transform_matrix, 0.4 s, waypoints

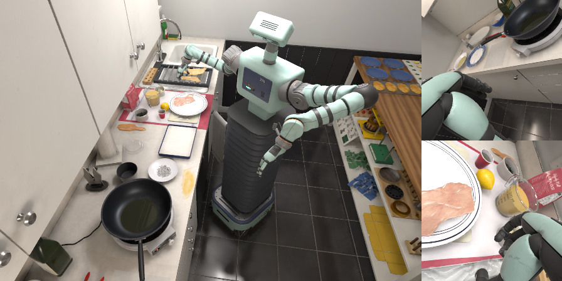R 55 -649 123, -18 -8 -98, 98 -6 -17, 29, tips 13 11 91, 13 68 91, 5 37 62. L 395 361 333, 0 0 -100, -100 0 0, 81, tips 13 10 103, 18 -89 104, 3 -89 105. Base. Camera 1045 720 1198, -48 -51 -71, -75 67 2
right matrix: 0.050 0.983 -0.177 0.055 0.995 -0.064 -0.077 -0.649 -0.087 -0.172 -0.981 0.123; gripper: 0.029; thumb: 0.013 0.011 0.091; index: 0.013 0.068 0.091; middle: 0.005 0.037 0.062
left matrix: 0.002 -1.000 0.000 0.395 -1.000 -0.002 0.002 0.361 -0.002 0.000 -1.000 0.333; gripper: 0.081; thumb: 0.013 0.010 0.103; index: 0.018 -0.089 0.104; middle: 0.003 -0.089 0.105
base: 0.000 0.000 0.000

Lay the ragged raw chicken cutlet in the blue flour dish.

right matrix: -0.414 0.909 -0.051 0.176 0.910 0.412 -0.039 -0.583 -0.015 -0.063 -0.998 0.102; gripper: 0.030
left matrix: 0.002 -1.000 -0.001 0.395 -1.000 -0.002 0.001 0.361 -0.001 0.001 -1.000 0.333
